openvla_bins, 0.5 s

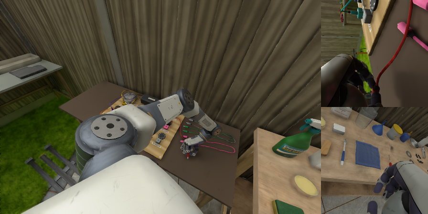R 538 468 24, 0 73 68, 85 -36 38, 6, tips 18 32 106, 18 62 108, 7 44 74, -10 40 66, -22 39 59. L 163 290 737, -19 98 4, 97 20 -15, 2, tips 18 -35 107, 19 -57 109, 6 -45 62, -10 -42 56, -22 -42 51. Base. Head 58 43. Camera 1558, 0 -73 -69

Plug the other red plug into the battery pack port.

128 128 128 128 128 128 18 128 128 128 128 128 128 128 128 128 128 128 128 128 128 128 127 142 145 109 148 147 1 128 128 128 128 128 128 128 128 128 128 128 128 128 128 128 128 128 128 128 128
